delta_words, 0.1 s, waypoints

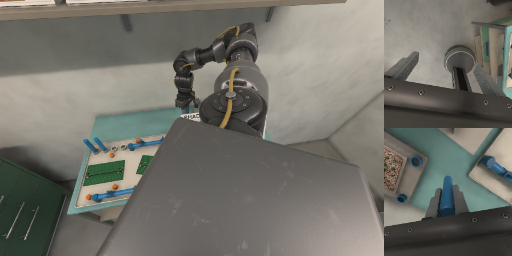R -34 610 610, 0 100 0, -57 0 -82, 21. L -564 370 -224, 0 100 0, 34 0 94, 110. Base. Head -70 51. Camera 761, 0 78 63, 100 0 0

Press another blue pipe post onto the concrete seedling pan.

R right 80 up 10 away 30 tipaway 0 close 21 L left 1 B500500500 E504500
